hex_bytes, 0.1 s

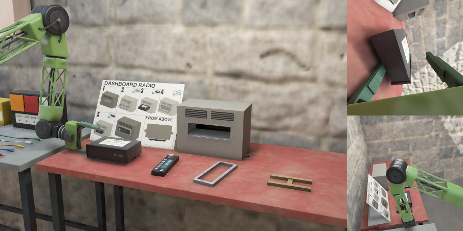R -325 486 1481, 92 11 -39, 10 -99 -4, 103. Base. Camera 550, 0 25 97, 100 1 0

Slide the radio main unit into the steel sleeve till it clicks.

7FE7FE7FC80080080063C800800800
